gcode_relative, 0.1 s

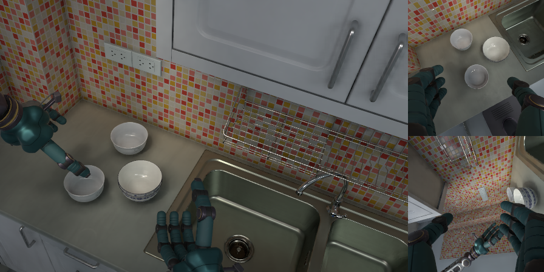R 603 -328 306, 81 57 11, -9 31 -95, 136, tips 0 -81 232, 37 80 235, 0 83 234, -37 84 234. L 657 101 258, 47 -19 -86, -46 -89 -5, 180, tips 0 105 232, 37 -102 235, 0 -102 234, -37 -102 235. Camera 66 -541 1156, 66 23 -71, 40 -91 8

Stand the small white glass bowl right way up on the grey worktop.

T1 G91 G1 X0.0 Y0.0 Z0.0 A0.0 B0.0 C0.0 S135.0
T2 G91 G1 X-0.2 Y0.3 Z1.7 A0.0 B0.0 C0.0 S179.6
